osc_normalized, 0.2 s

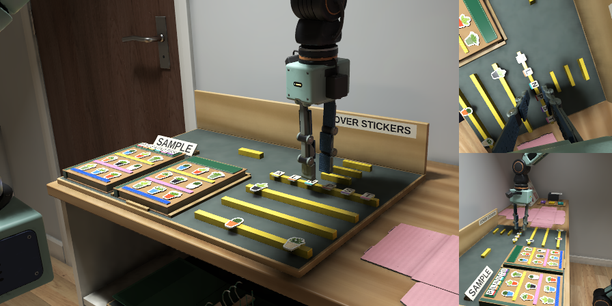R 612 -50 65, 1 2 -100, 100 -7 1, 33. Camera -84 -603 400, 63 71 -33, 73 -68 -6

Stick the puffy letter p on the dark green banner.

[0.021, -0.096, -0.015, -0.010, 0.011, 0.161, 0.53]
